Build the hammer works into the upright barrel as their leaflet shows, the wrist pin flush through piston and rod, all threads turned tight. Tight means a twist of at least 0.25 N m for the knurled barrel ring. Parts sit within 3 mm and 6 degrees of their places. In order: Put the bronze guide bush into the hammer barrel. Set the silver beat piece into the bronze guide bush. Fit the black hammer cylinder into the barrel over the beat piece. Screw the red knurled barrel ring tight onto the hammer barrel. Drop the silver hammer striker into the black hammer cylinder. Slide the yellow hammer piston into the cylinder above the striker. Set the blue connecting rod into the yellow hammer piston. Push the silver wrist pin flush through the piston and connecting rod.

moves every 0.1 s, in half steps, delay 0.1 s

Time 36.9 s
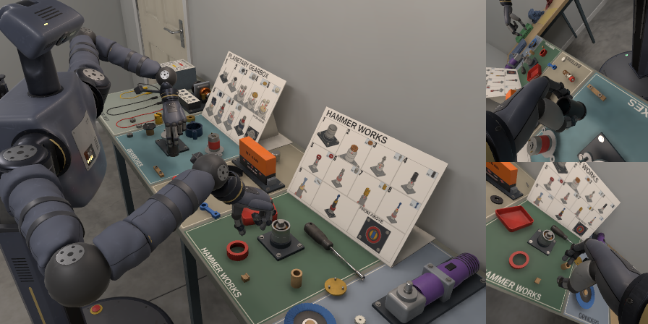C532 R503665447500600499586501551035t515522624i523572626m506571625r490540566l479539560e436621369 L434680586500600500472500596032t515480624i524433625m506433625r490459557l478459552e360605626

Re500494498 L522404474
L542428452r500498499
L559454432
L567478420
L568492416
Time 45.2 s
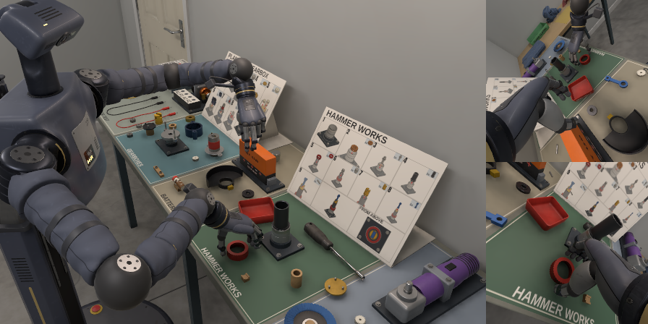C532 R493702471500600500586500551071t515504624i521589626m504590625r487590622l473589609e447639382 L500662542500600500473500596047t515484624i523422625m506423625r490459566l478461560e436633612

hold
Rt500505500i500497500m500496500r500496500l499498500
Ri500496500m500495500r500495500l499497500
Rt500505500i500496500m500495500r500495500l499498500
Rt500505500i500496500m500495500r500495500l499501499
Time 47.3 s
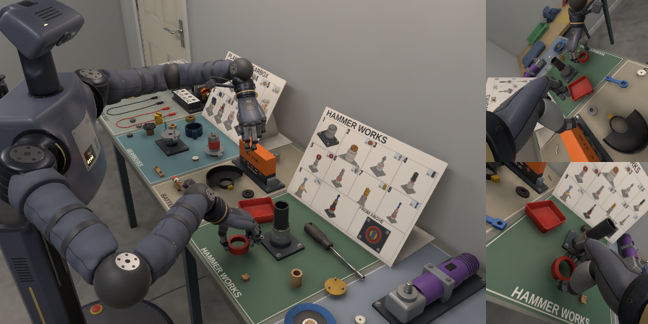C532 R493695471501600500586499552052t515515624i521582625m503581625r487575622l473586609e447637381 L500662542500600500473500596047t515484624i523422625m506423625r490459566l478461560e436633612

R502400502500488500500
R509400502500486500500l500499500
R526406507500486500500
R545414512500486502500
R564434519500486502500
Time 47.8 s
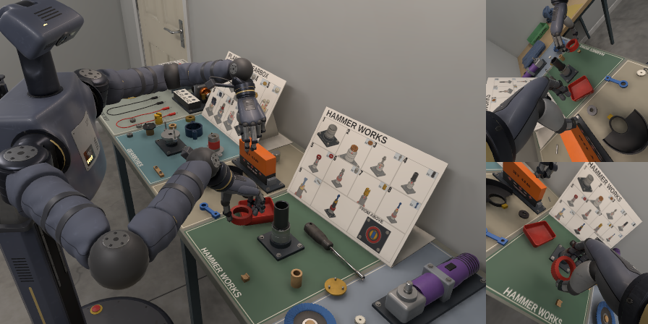C532 R497670472501600500579499562052t515515624i521582625m503581626r487575622l473585609e448624380 L500662542500600500473500596047t515484624i523422625m506423625r490459566l478461560e436633612

R582456523500488500500e536478542
R586480527500488500500e537488548 Le500490502
R584496523500488498500e533500547
R568506518502490498500e528504542
R549508513500494498500e521508535
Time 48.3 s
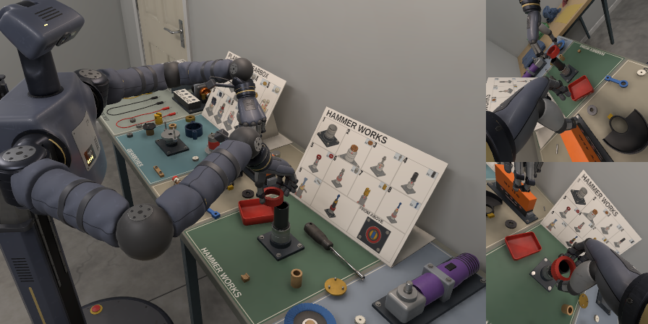C532 R518663478500600500571500570052t515515624i521582625m503581626r487575622l473585609e457619391 L500662543500600500473500596047t515484624i523422625m506423625r490459566l478461560e436632612

R526504507e512504520
hold
R500500500502500500500
hold
hold
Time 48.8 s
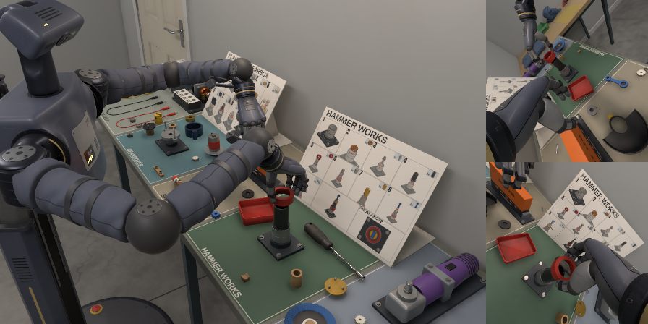C532 R522664479500600501570499572052t515515624i521582625m503581626r487575622l473585609e460620396 L500662542500600500473500596047t515484624i523422625m506423625r490459566l478461560e436632612

R496522499500500498500
R493542497
R495546497
R498534498
R500520500
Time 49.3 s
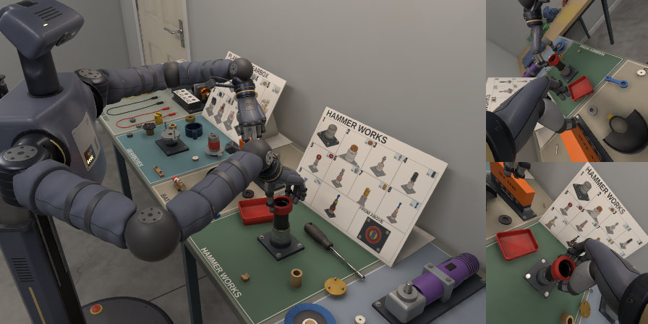C532 R522672479501600501570499572052t515515624i521582625m503581626r487575622l473585609e459623395 L500662542500600500473500596047t515484624i523422625m506423625r490459566l478461560e436632613

hold
hold
R498498500
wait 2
R498520500
R498540500
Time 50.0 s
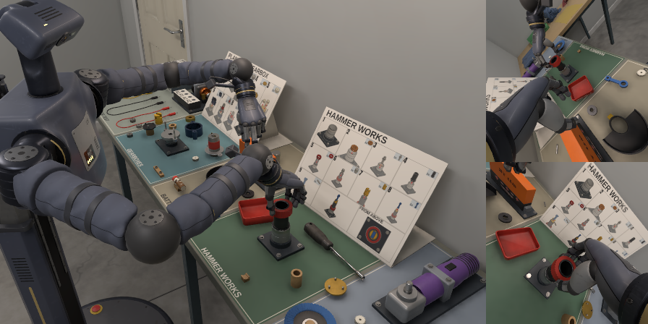C532 R522673479501600501570499572052t515515624i521582625m503581626r487575622l473585609e459625395 L500662542500600500473500596047t515484624i523422625m506423625r490459566l478461560e436632613

R500550498
R500542500
R500534500
R500524500e500506502
R500514500
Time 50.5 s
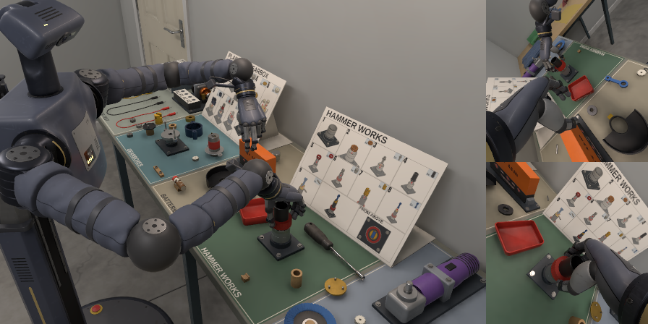C532 R522684479501600501570499572052t514515624i521582625m503581626r487575622l473585609e459630396 L500662542500600500473500596047t515484624i523422625m506423625r490459566l478461560e436632613

R498504500
hold
hold
R498502500t501514498i500491499m501494499l500499500
R499500504t500501500i500500501m500500501l500499500
R502504524502500489500t500499500i500502500m500501500r500502500l500502500
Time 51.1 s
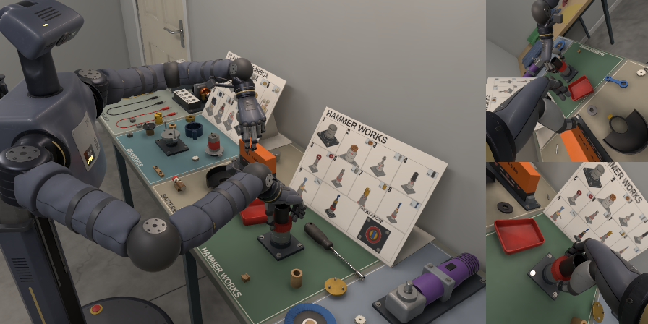C532 R522685479501600501570499572053t514514624i521582625m503582626r487575622l473584609e459630396 L500662542500600500473500596047t515484624i523422625m506423625r490459566l478461560e436632612

R506508544502500479500t500498500i500503500m500503500r500503500l500504500
R508508551494500481500t501501500i500505500m500505500r500505500l500505500
R511506551486500488500t501501500i500507500m500508500r500512500l501504499
R523510545482500499500t500505501i500504500m500504500r500511500l500503499
R535512534481500510500t497507500i500501499l500501500
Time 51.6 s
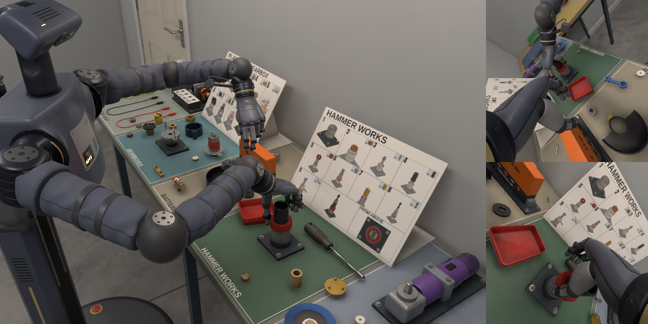C532 R523687489512599495570496572074t518500624i521589626m503588626r487585622l473589609e462631402 L500661542500600500473500596047t515484624i523422625m506423625r490459566l478461560e436632612

R542510519487500517500t495508500m501500499
R544508506493500520500t492509500
R545506490502500520500t490508500
R545504477508500519500t488504500
R538504462513500516500t488499499
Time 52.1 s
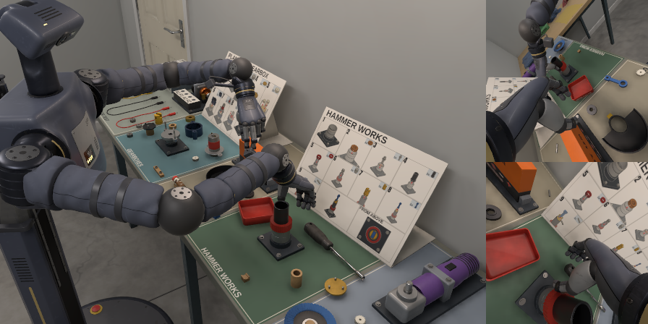C532 R532688494495599489569512571061t520513624i521588625m504589625r487589622l472591609e468630419 L500662543500600500473500596047t515484624i523422625m506423625r490459566l478461560e436632613

R526502456517500513500t490494499 L501500496
R511500451520502507500t493490499
R499496453522502500500t497487500e483514442 L498498498
R486494456521500494500t501486500
R475492464520500488500t504489500
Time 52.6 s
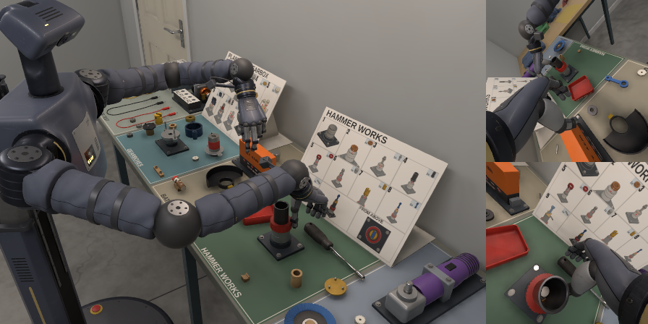C532 R536688483489599507570503572067t506507624i521588625m504589625r487589622l472591609e465635410 L501662542500600500473500596047t515484624i523422625m506423625r490459566l478461560e436632612

R467492474515502481500t506493500
R461492485509502480500t508495500
R457494500500502480500t508498501
R459496512494502481500t507501501
R464498525488502482500t507504501
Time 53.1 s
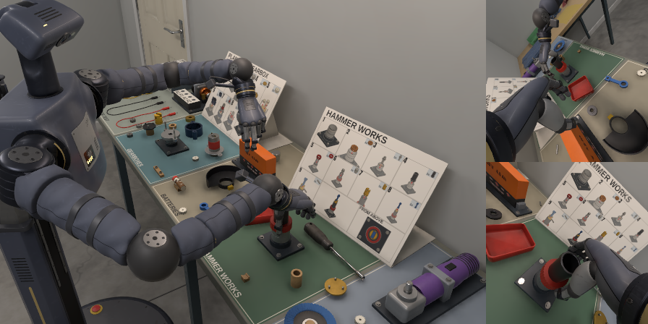C532 R528686479505599512569487571076t513498624i521588625m504589625r487589622l472591609e458636396 L500662542500600500473500596047t515484624i523422625m506423625r490459566l478461560e436632612

R474500535483500487500t506506501
R487502541480502491500t504508501
R500504545479502498500t502509501e530484551
R514506542478502504500t500511501
R527508536479502510500t498511501
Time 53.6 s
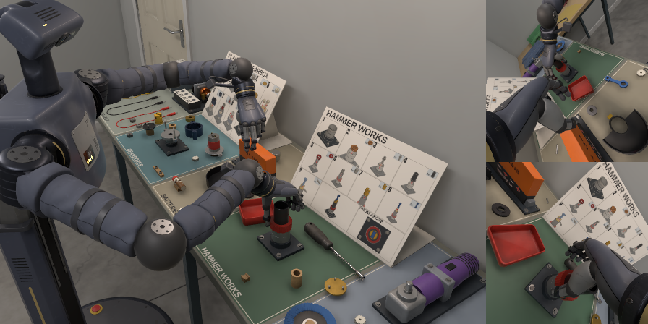C532 R523687489512599495569495572074t521500624i521588625m504589625r487589622l472591609e463633404 L500661543500600500473500596047t515484624i523422625m506423625r490459566l478461560e436632612

R537508526485502517500t496511500
R543508512490500520500t494509500
R546506497496500521500t492507500
R546504485502502520500t490503500
R540502472510502519500t489499500
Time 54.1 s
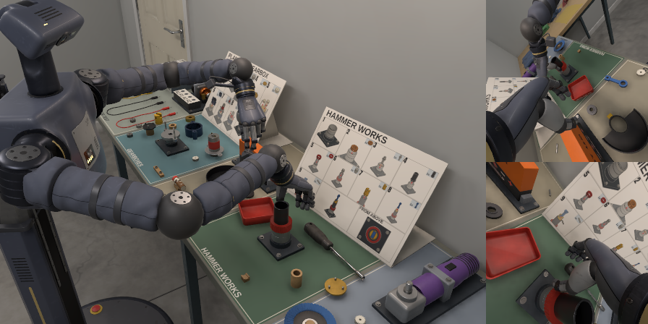C532 R531689493497599488569511571060t521514625i521588625m504589625r487589622l472591609e467632418 L500662543500600500473500596047t515484624i523422625m506423625r490459566l478461560e436632613

R532500464517500515500t490495499
R518498456520500509500t492491499
R505496452521500504500t495488499
R491496453522500498500t499486499
R480494459521502490500t503486500
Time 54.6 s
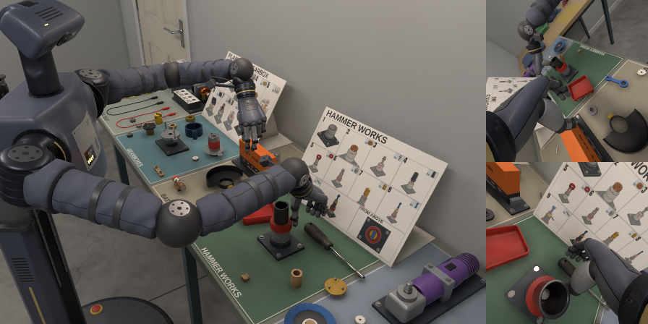C532 R537688485488599503569506572061t508513624i521588625m504589625r487589622l472591609e466635416 L501662543500600500473500596047t515484624i523422625m506423625r490459566l478461560e436632613

R468492469516502485500t505488500e467510421
R462492481511502482500t507492500
R458492496504502479500t507496500
R457496508498502478500t507500501
R461498521490500481500t506502501
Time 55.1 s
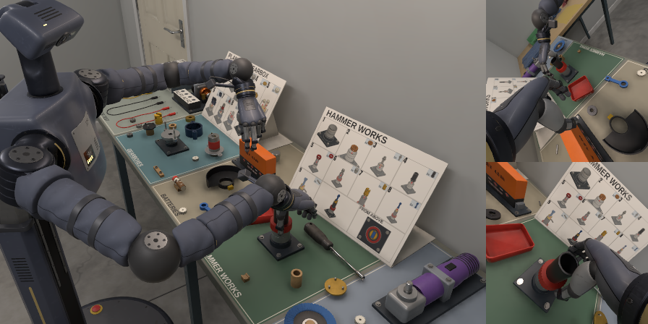C532 R529686479504599513570488571076t512498623i521588625m504589625r487589622l472591609e458638397 L500662542500600500473500596047t515484624i523422625m506423625r490459566l478461560e436632612

R469500530485500486500t506505501
R483500538482502491500t504507501
R494502544479502496500t503508501
R508506543478502502500t501510501
R521506539479502508500t499511501
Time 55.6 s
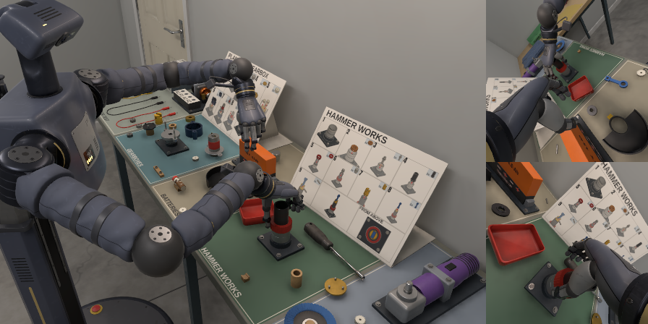C532 R523687487513599498569492572076t519498624i521588625m504589625r487589622l472591609e460637399 L500662542500600500473500596047t515484624i523422625m506423625r490459566l478461560e436632613

R532508531482502513500t497512500
R542508519487500519500t494511500
R545506504494500521500t493508500
R545504492500500520500t490504500
R541502478508500519500t489500500
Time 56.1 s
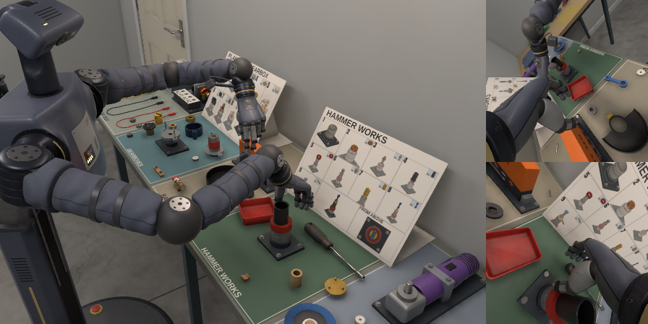C532 R531689494498599488570510571061t522513625i521588625m504589625r487589622l472591609e467634417 L500662543500600500473500596047t515484624i523422625m506423625r490459566l478461560e436632613

R534500465513500518500t490495499
R525500457519500513500t491492499
R512498453521502506500t494488499e489512461
R497496452522502498500t497486500e480514437
R484494456521500492500t501485500
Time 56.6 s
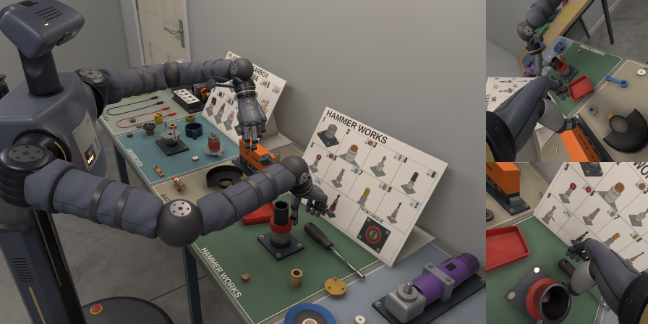C532 R537688486488599502570507571061t508513623i521588625m504589625r487589622l472591609e466636417 L501662543500600500473500596047t515484624i523422625m506423625r490459566l478461560e436632613

R471494467518500488500t504488500
R467492476514502485500t506491500
R477494488508502488500t508495500
R491496498t508499500
R498500502t506502500
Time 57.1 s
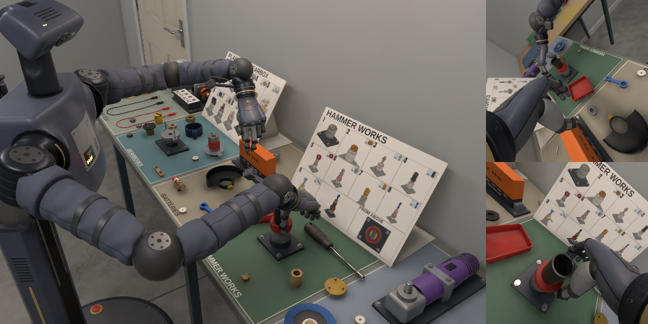C532 R532687479498599514570491571075t512499623i521588625m504589625r487589622l472591609e459640400 L500662542500600500473500596047t515484624i523422625m506423625r490459566l478461560e436632612

Rt506503501
R496498503500500500500t506504501
R482496503499500492500t506506501
R467496508497502484500t506507501
R459498518492502481500t507507501
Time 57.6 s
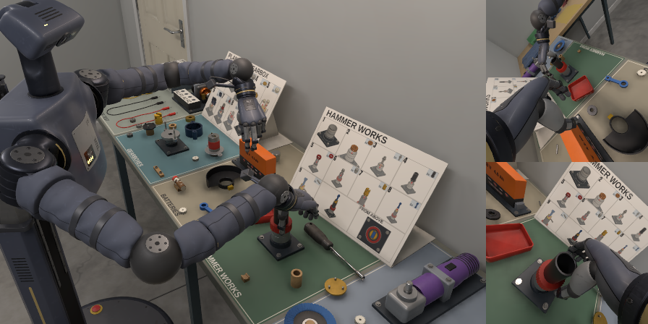C532 R530686479502599513569489571074t513500624i521588625m504589625r487589622l472591609e458640398 L501662542500600500473500596047t515484624i523422625m506423625r490459566l478461560e436632612

R463498529488502482500t507508501
R475500541483502487500t506510501
R488502547480502493500t504511501
R503504546478502500500t502512501
R518506539478502504500t499513500e537478566
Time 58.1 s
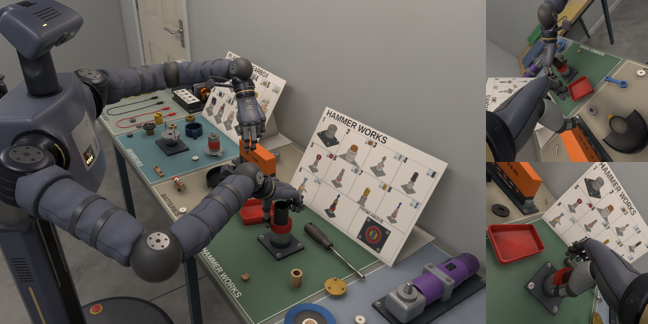C532 R523687487513599500569491572072t521502624i521588625m504589625r487589622l472591609e458640399 L500662543500600500473500596047t515484624i523422625m506423625r490459566l478461560e436632612

R530506531482500512500t496511500
R539508523485500517500t494508500
R543508510491502520500t492504500
R544506498498502521500t491501500
R542502484504500520500t491498500
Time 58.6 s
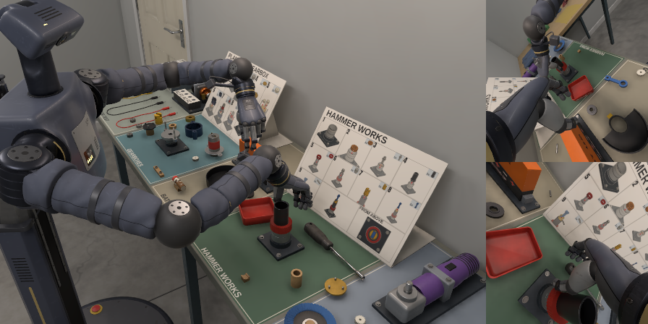C532 R530689494500599488570509571060t521514625i521588625m504589625r487589622l472591609e466636416 L500662543500600500473500596047t515484624i523422625m506423625r490459566l478461560e436632613

R535500471512500518500t491495499
R527500460517502513500t492492499
R518498454520502509500t493489499
R503496451521500502500t496485500
R489496453522500496500t499484500
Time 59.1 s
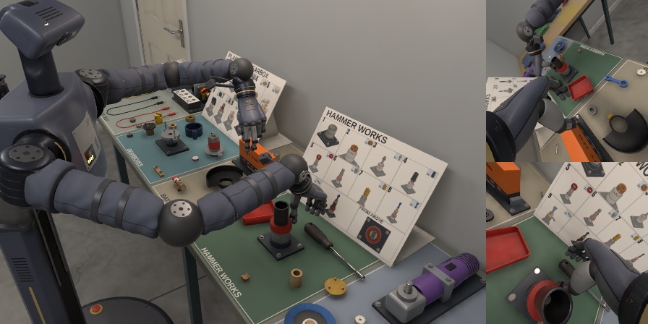C532 R537688487488599501569508572059t510515624i521588625m504589625r487589622l472591609e466637418 L501662543500600500473500596047t515484624i523422625m506423625r490459566l478461560e436632613

R477494462518502488500t503486500
R466492472515502483500t505489499
R460492483509502480500t507493500
R458494496502502479500t508497500e471502444
R459496510496500480500t507501501
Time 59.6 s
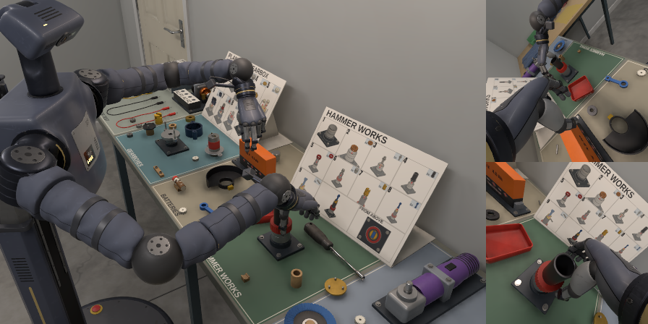C532 R530686479501599513570490571077t511497623i521588625m504589625r487589622l472591609e458643400 L500662542500600500473500596047t515484624i523422625m506423625r490459566l478461560e436632612

R463498521490500481500t505504500
R474500533485502486500t504505501
R483502540480502491500t504507501
R496502543477502498500t502508501
R510506543478502504500t501510500
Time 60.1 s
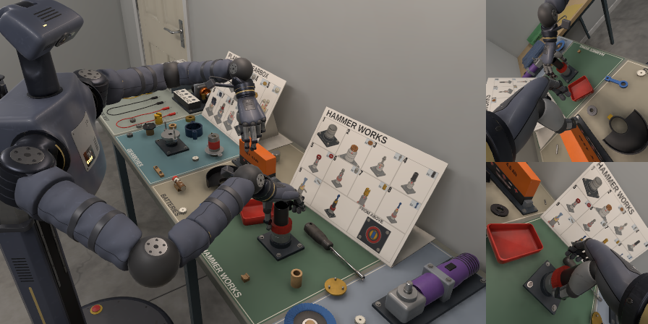C532 R523687486514599499569491572076t518498624i521588625m504589625r487589622l472591609e459641400 L500662542500600500473500596047t515484624i523422625m506423625r490459566l478461560e436632612

R525506538479502510500t499511500
R534508530483500515500t496511500
R542506517489500518500t493509500
R545506502496502521500t492507500
R546504487502502520500t490504500
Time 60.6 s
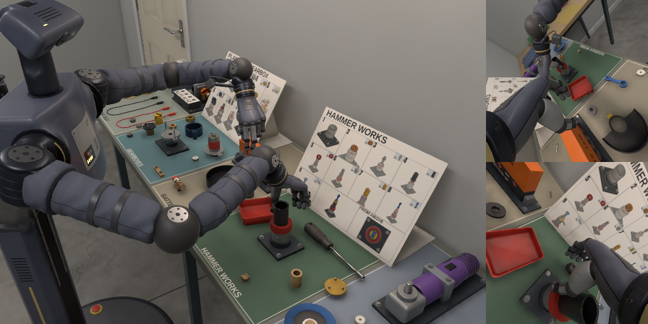C532 R529688494502599487570508571065t522509624i521588625m504589625r487589622l472591609e465638415 L500662543500600500473500596047t515484624i523422625m506423625r490459566l478461560e436632613

R542502474508500519500t489499500
R532500464515500516500t490495500
R521500458518500511500t492492500
R508498454521500504500t495489500
R496496454522500500500t499488500e479516441
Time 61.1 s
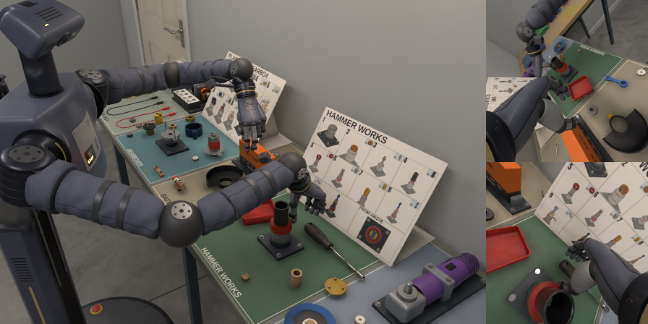C532 R537688487488599498569510572059t510515624i521588625m504589625r487589622l472591609e466639420 L501662543500600500473500596047t515484624i523422625m506423625r490459566l478461560e436632613

R482494459521502492500t502488500
R471492467516502487500t505489500
R461494479507500482500t506491500
R455494490499500482500t507501500i500496500m500496500r500496500l500496501
R447500500488500490500t506508501i500495501m500498500
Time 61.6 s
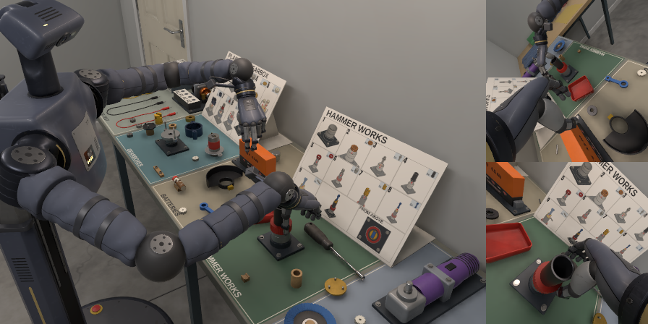C532 R531687479499599511569493572073t509501624i521588625m504589625r487589622l472591609e459643402 L500662542500600500473500596047t515484624i523422625m506423625r490459566l478461560e436632612

R446504504480500500500t505526500i500488500m500495500r500494500l500495500
R464504505484500503500t506542494i500480498m500491499
R486500503t506546488i500478496m500489498r500498500
R497500505498500502500t504495500i500503500m500502501r500502500l500502500
Rt505506499i500496500m500499500r500496500l500496500
